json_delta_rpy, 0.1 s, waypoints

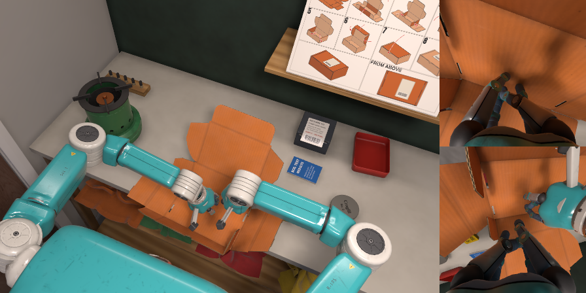R 424 -69 984, 26 20 -94, 75 57 33, 0, tips 0 21 111, 13 0 130, 0 25 130, -18 0 131. L 434 12 882, 28 -17 -94, -79 51 -33, 0, tips 0 -21 113, 15 0 129, 0 -23 129, -16 0 130. Base. Camera -75 -228 1945, 56 23 -80, 39 -92 1

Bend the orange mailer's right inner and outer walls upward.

{"right": {"position": {"x": 0.0, "y": 0.0, "z": -50.0}, "rotation": {"roll": 0.2, "pitch": 0.1, "yaw": 0.2}, "thumb": {"thumb_x": 0.0, "thumb_y": 1.4, "thumb_z": -1.1}, "index": {"index_x": 4.5, "index_y": 0.0, "index_z": 0.3}, "middle": {"middle_x": 0.0, "middle_y": -2.6, "middle_z": -0.7}, "ring": {"ring_x": -0.3, "ring_y": 0.0, "ring_z": 0.1}}, "left": {"position": {"x": -1.8, "y": -0.8, "z": -10.0}, "rotation": {"roll": -0.4, "pitch": 1.0, "yaw": -0.3}, "thumb": {"thumb_x": 0.0, "thumb_y": -3.8, "thumb_z": -3.4}, "index": {"index_x": 9.5, "index_y": 0.0, "index_z": 2.0}, "middle": {"middle_x": 0.0, "middle_y": 3.9, "middle_z": -0.5}, "ring": {"ring_x": 3.2, "ring_y": 0.0, "ring_z": -1.2}}, "base": {"forward": 0.1, "left": 0.0, "turn_left": 0.0}}
